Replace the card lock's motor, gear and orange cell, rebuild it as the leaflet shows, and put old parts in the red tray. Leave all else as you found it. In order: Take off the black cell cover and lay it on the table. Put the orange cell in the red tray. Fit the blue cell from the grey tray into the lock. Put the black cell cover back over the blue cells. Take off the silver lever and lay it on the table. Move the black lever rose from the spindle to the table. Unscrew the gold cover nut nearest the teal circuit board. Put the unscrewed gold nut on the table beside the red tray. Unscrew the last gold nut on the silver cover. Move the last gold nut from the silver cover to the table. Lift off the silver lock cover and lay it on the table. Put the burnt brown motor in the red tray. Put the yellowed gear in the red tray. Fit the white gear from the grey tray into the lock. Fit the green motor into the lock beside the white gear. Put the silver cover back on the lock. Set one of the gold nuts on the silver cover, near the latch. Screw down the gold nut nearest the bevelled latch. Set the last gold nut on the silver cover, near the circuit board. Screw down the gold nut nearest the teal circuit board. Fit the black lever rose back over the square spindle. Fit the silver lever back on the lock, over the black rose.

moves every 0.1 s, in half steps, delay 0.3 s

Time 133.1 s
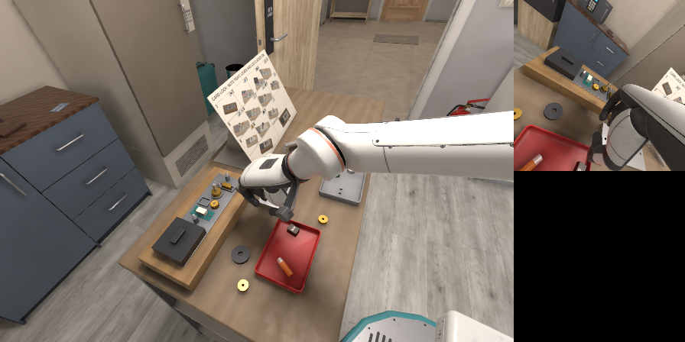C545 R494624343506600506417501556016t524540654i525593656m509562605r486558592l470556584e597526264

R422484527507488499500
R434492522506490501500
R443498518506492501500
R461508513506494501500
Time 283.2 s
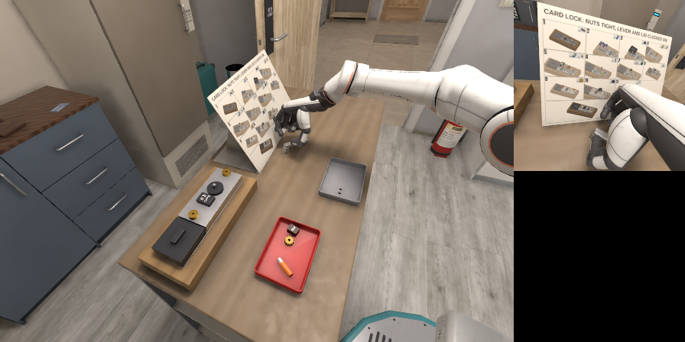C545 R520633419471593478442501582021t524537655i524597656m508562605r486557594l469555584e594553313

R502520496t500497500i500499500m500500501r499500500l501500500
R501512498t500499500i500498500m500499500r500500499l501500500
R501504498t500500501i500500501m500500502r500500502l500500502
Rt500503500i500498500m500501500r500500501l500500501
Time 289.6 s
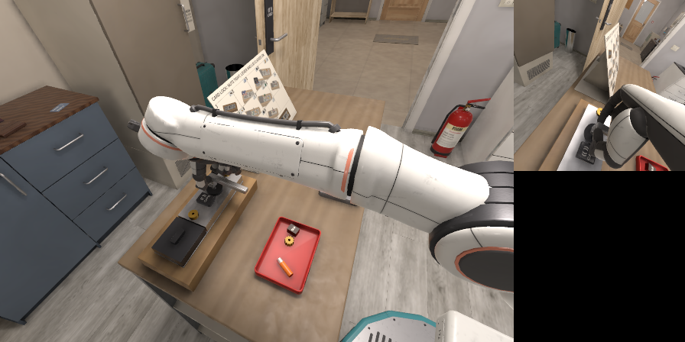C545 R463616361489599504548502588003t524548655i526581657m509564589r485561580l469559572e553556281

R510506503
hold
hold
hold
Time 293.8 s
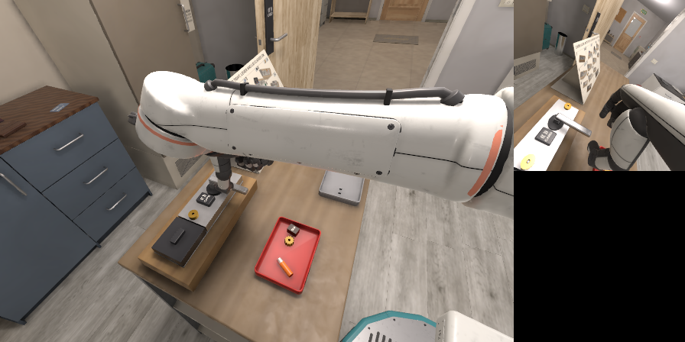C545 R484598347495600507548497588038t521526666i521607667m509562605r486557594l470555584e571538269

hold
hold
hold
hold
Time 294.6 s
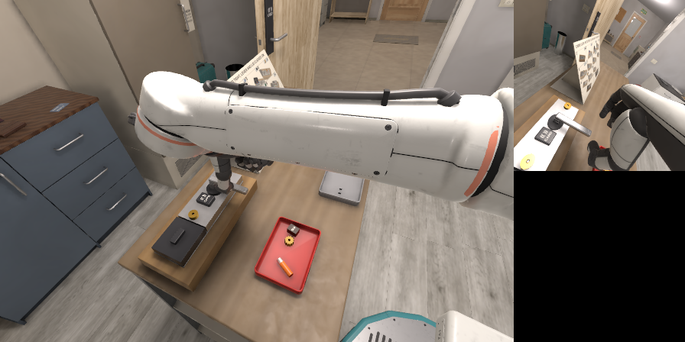C545 R484598347495600506548497588038t521526666i521607667m509562605r486557594l470555584e571538269

done
